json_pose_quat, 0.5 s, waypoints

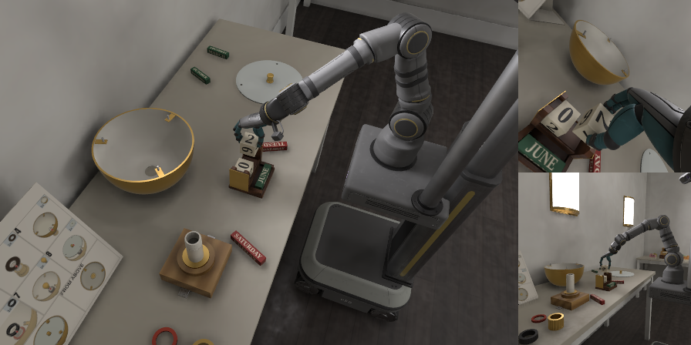R 476 213 925, 0 0 -100, 100 0 0, 41, tips 13 10 104, 18 64 105, 3 64 105. Base. Camera 228 927 1759, 17 -59 -79, -94 -34 5
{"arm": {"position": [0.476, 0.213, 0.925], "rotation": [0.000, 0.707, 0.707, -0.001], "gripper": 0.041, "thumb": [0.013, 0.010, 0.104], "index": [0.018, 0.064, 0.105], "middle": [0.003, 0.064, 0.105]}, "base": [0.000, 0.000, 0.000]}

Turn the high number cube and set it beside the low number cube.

{"arm": {"position": [0.477, 0.211, 0.907], "rotation": [0.001, 0.709, 0.705, -0.001], "gripper": 0.026, "thumb": [0.013, 0.024, 0.103], "index": [0.018, 0.054, 0.103], "middle": [0.004, 0.059, 0.104]}}
